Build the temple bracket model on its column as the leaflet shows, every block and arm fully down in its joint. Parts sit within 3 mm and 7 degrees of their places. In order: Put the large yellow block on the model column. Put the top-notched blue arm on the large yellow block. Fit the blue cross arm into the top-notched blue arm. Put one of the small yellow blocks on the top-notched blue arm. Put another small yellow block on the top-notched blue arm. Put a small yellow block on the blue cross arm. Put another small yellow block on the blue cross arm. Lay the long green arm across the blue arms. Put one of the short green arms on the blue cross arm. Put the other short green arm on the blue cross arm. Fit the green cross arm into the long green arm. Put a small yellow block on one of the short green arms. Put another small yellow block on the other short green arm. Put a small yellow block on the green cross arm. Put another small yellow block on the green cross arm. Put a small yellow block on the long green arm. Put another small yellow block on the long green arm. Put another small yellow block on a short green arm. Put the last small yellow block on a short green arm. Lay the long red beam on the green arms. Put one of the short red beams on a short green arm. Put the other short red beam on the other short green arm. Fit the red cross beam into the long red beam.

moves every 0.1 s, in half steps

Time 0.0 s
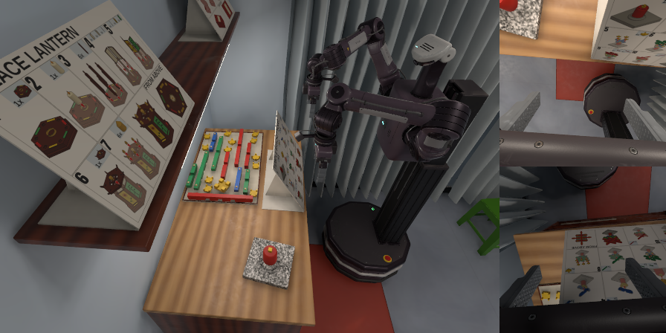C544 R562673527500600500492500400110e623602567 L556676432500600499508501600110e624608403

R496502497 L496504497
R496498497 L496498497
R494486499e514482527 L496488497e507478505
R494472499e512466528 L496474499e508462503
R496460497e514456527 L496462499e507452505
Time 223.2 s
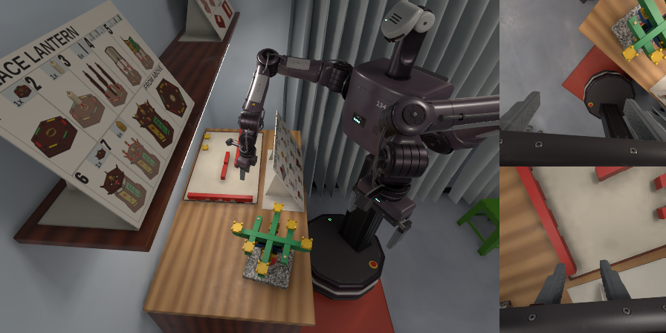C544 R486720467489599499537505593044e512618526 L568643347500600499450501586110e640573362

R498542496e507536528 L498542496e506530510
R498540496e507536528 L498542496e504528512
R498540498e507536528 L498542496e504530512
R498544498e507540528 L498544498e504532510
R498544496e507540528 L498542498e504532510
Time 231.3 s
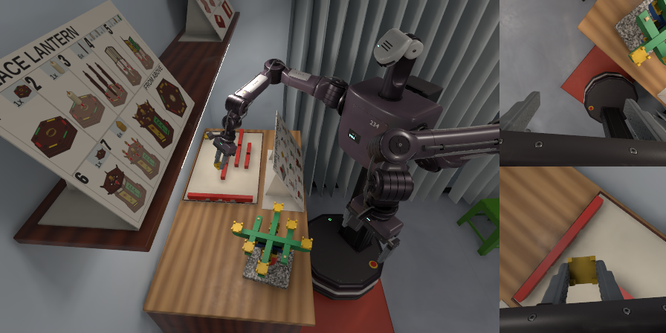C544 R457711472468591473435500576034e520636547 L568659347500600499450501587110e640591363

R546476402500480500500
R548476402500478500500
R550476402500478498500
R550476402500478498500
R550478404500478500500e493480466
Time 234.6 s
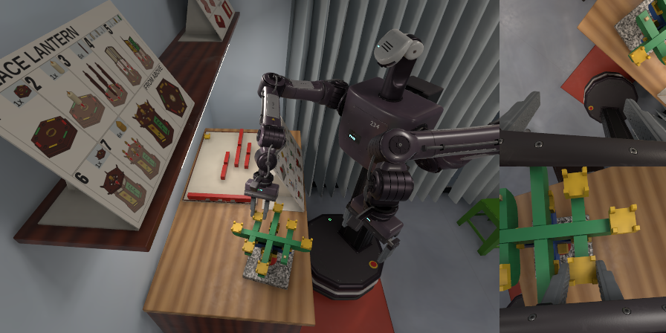C544 R500700396488591460404500528034e514628493 L568659347500600499450501586110e640591363

R498512496
R498510496
R498508496
hold
hold
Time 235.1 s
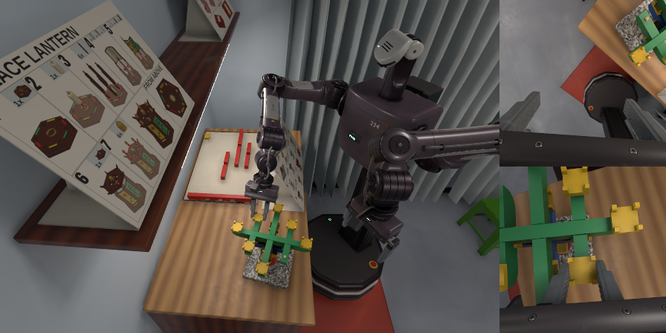C544 R501702396488591460404500528034e514629493 L568659347500600499450501586110e640591363

R498504496500500500516
hold
hold
hold
hold
hold
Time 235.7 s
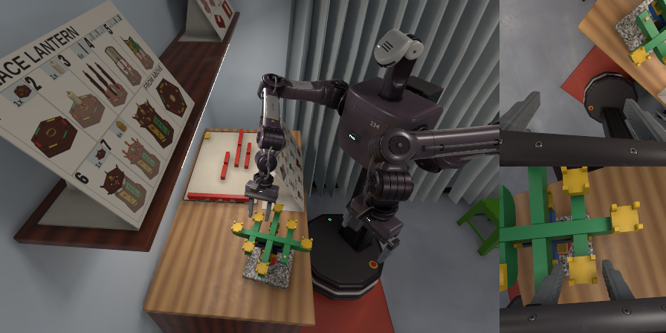C544 R501702396488591460404500528050e514629493 L568659347500600499450501586110e640591363

hold
hold
R498486496e499480528
R496470496
R492466504500502500500
R485470517500506500500
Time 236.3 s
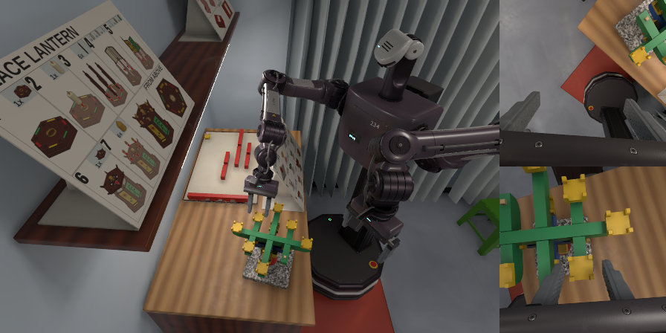C544 R500695398487591459404500529050e515626494 L568659347500600499450501586110e640591363

R468486547500512498500
R451506572500516498500
R443518584500518500500
R442522588502518500500
R444522588502518500500
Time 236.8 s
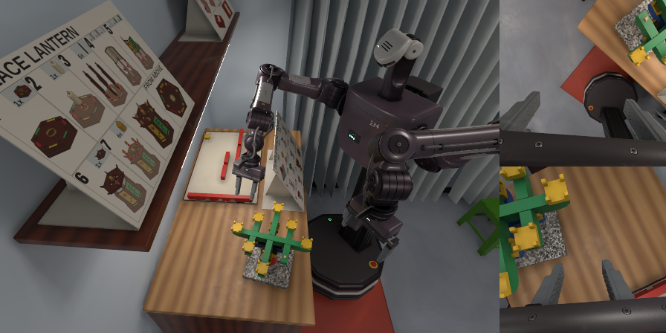C544 R486697420481591462410500544050e512627512 L568659348500600499450501587110e640591363

R447522586500518500500e508508600
R447524586500518500500
R446524590502520500497
R448526592502520500500
R450526592500518500500
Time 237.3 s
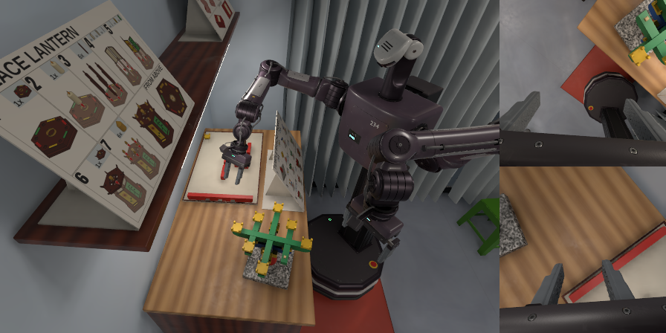C544 R472703446475591466420500560049e514631532 L568659347500600499450501586110e640591363

R450526592500518500500
R450526592502520500500e531514577
R452526590502520500500
R452524590500518500500
R454526594500518500500
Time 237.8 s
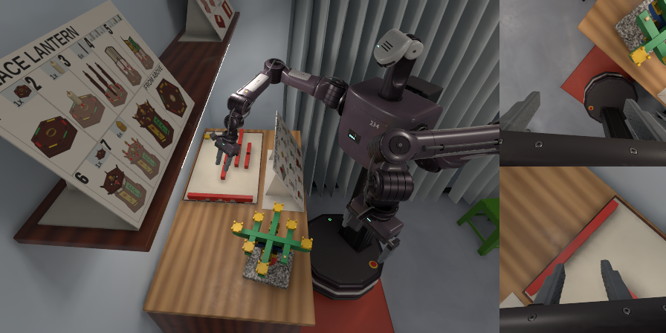C544 R459709472469591471432500573047e520636547 L568659347500600499450501586110e640591363

R454524594502520500500
R456524594502520500500
R458524594500518500500
R458524596500518500500
R460524597502520500500e532508539
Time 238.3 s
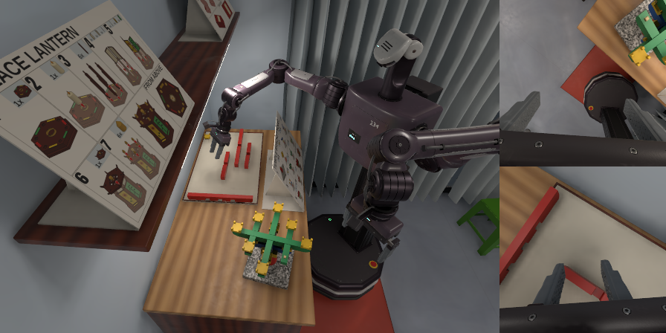C544 R447716500465591477447500585047e527641558 L568659347500600499450501586110e640591363

R462524597502520500500
R462524595500520500500
R464526597500520500500
R464524599502518500500
R466524599502518500500
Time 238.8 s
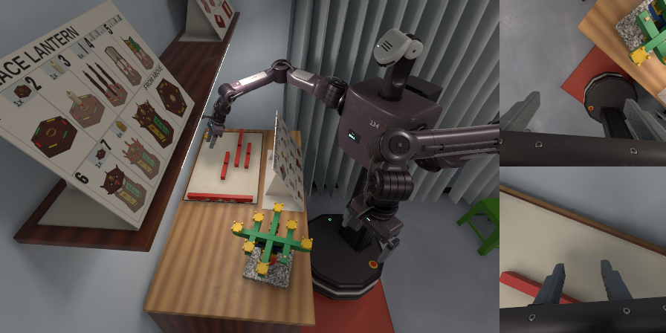C544 R437722528461591484463500593047e530643562 L568659347500600499450501586110e640592363

R468524599500520500500
R470522599500520502500
R472522599502518502497
R474524599502518500500
R474524597500518500500
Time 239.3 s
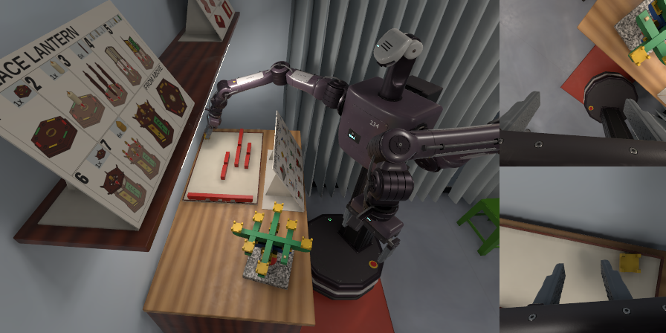C544 R429728557459591492480500598047e530645562 L568659347500600499450501586110e640592363

R477522587500518500500
R481522573502516500500
R488520554502510500500
R493518534500506500500
R497516518
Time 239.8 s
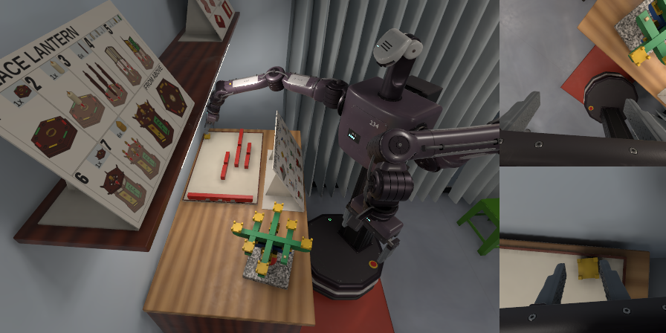C544 R425734574459591496491500600044e524649555 L568659347500600499450501586110e640592363

R500516508
R502514502
R504510496
hold
hold
hold
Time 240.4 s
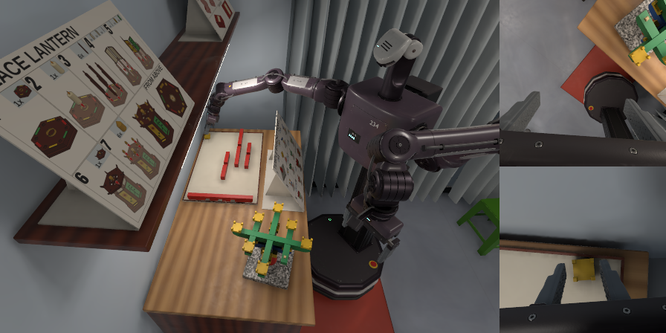C544 R425736575458591496491500600044e523651554 L568659347500600499450501586110e640592363

R504510496
R506520496502500502500
R504528494
R504532496e496516492
R504532496
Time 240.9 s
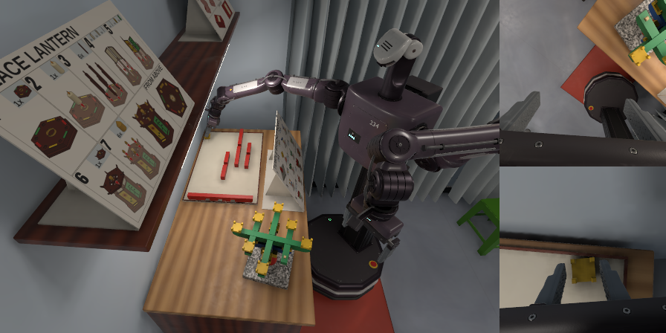C544 R425742575458591497491499600044e523653553 L568659347500600499450501586110e640591363

R504528494500502500460
R504522496500502500460
R502514496500500500460
R504506496500500500460
R504502496500500500490
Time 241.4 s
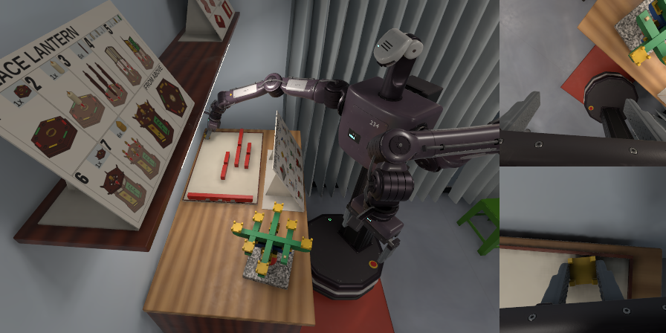C544 R425746575458591497491500600034e522655552 L568659347500600499450501586110e640591363

R504502496500500500490
R504504496500500500490
hold
hold
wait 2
R502486496
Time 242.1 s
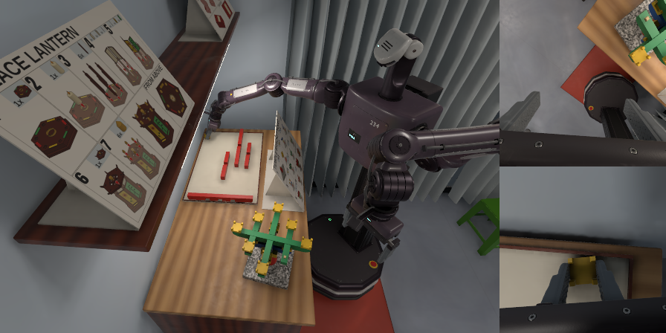C544 R425746575457590496491500600034e522655552 L568659347500600499450501586110e640591363

R502466494500500498500
R504440492
R509426484500498500500
R520438453500492500500
R531460415500488498500
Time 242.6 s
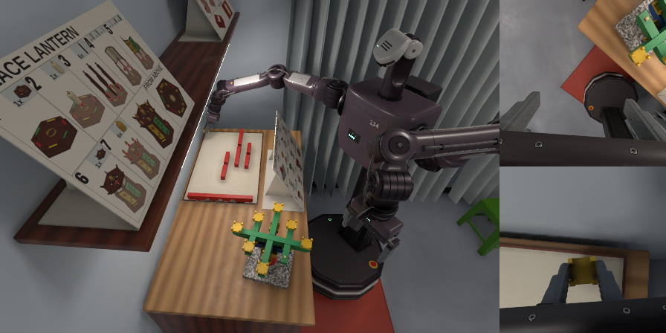C544 R427731571458591495488500599034e527646559 L568659347500600499450501586110e640591363

R538474399500486498500
R538480395500484500500
R538482395500484500500
R536480397500484498500
R536480397498484498500
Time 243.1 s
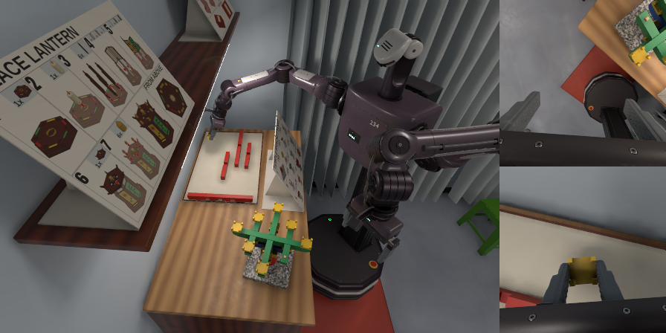C544 R437724543459591490474499597034e535645567 L568659347500600499450501586110e640591363

R536480397498486498500
R536480397500486500500
R536480397500484500500
R538480397500484498500e500490498
R536480397500486498500e496486494
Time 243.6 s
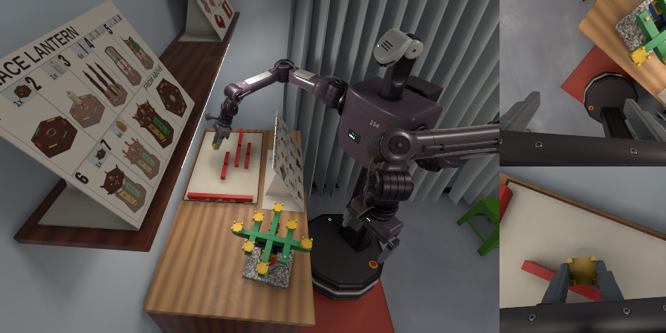C544 R448718515461591483460500592034e533643565 L568659347500600499450501586110e640591363

R536478397500486500500e492488492
R536480399500484500500
R532484407500486500500
R529490421500488498500
R522496441500492498500
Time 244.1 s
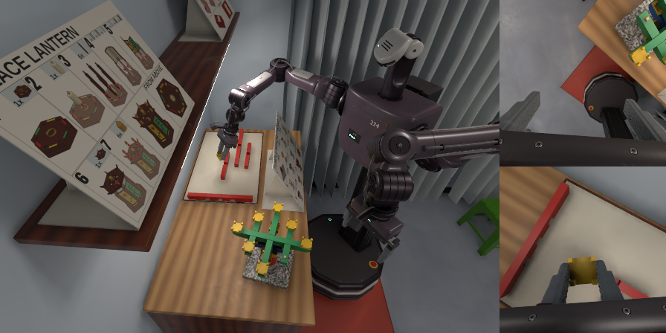C544 R458712490464591479449500586034e527639558 L568659347500600499450501586110e640591363

R514502457500496500500
R507508470
R505510482
R500512490
R498510494
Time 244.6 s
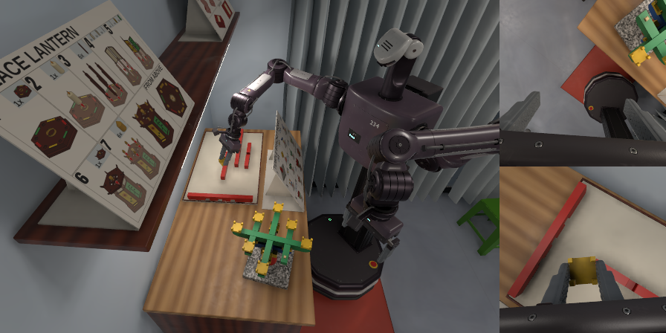C544 R460713483464591478447500585034e524639555 L568659347500600499450501586110e640591363

hold
R500504498
hold
hold
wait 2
B500500505
